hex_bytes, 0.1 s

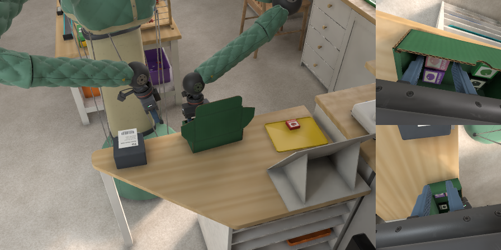R -164 882 982, 20 98 6, -30 0 95, 28. L -4 1030 1063, 6 98 -20, 95 1 30, 53. Camera 1068, -3 69 72, 100 5 0

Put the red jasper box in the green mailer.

800800800800800800BE37E180E6F780080080084D
